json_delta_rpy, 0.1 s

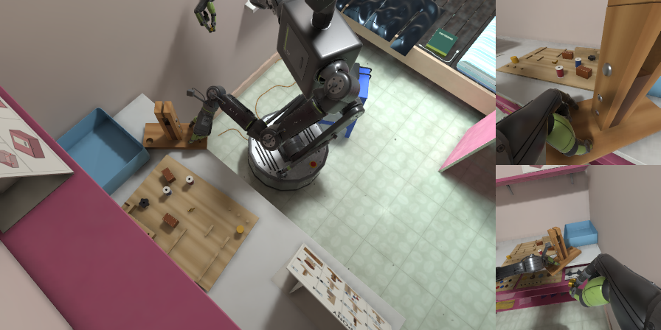R 320 -309 269, -2 70 -71, 100 4 1, 0, tips 18 38 125, 16 52 126, 6 44 65, -10 42 57, -22 42 52. L 558 -16 37, 52 -24 -82, -41 -91 1, 43, tips 15 -7 124, 15 -86 125, 7 -43 74, -10 -40 66, -21 -39 59. Base. Camera 590 649 1261, -15 -33 -93, -91 41 1

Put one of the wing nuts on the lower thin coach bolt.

{"right": {"position": {"x": -0.1, "y": 0.4, "z": 0.1}}, "left": {"position": {"x": 8.4, "y": -4.3, "z": 0.9}}}
